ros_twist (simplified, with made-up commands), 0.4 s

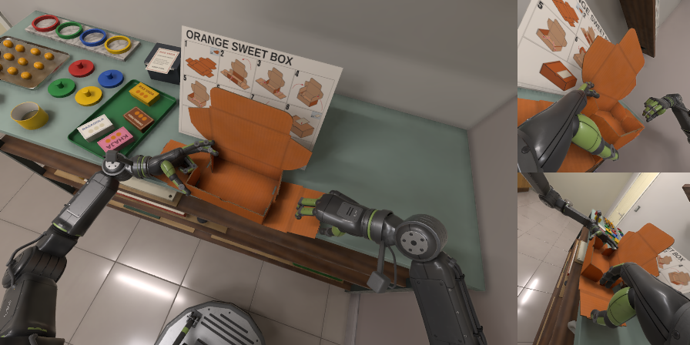R 518 -41 957, 1 23 -97, 9 97 23, 52, tips 15 13 124, 24 80 125, 6 80 125, -10 40 66, -21 39 59. L 494 279 914, -7 -99 -12, -98 9 -20, 96, tips 10 4 125, 24 -144 95, 18 -125 120, -10 -37 59, -21 -38 54. Base. Camera 299 23 1510, 43 18 -89, 49 -87 6

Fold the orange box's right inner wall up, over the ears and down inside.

right_twist: {linear: {x: 0.004, y: 0.000, z: -0.001}, angular: {x: 0.00, y: 0.00, z: 0.00}}
right_gripper: {position: 0.052}
right_thumb: {thumb_x: 0.000, thumb_y: 0.000, thumb_z: 0.000}
right_index: {index_x: 0.000, index_y: 0.000, index_z: 0.000}
right_middle: {middle_x: 0.000, middle_y: 0.000, middle_z: 0.000}
right_ring: {ring_x: 0.000, ring_y: 0.000, ring_z: 0.000}
right_little: {little_x: 0.000, little_y: 0.000, little_z: 0.000}
left_twist: {linear: {x: 0.003, y: 0.003, z: 0.023}, angular: {x: 0.01, y: -0.15, z: 0.00}}
left_gripper: {position: 0.096}
left_thumb: {thumb_x: 0.025, thumb_y: 0.026, thumb_z: -0.004}
left_index: {index_x: 0.018, index_y: 0.005, index_z: 0.007}
left_middle: {middle_x: -0.005, middle_y: -0.021, middle_z: -0.007}
left_ring: {ring_x: 0.000, ring_y: 0.000, ring_z: 0.000}
left_little: {little_x: 0.000, little_y: 0.000, little_z: 0.000}
cmd_vel: {linear: {x: 0.000, y: 0.000}, angular: {z: 0.000}}
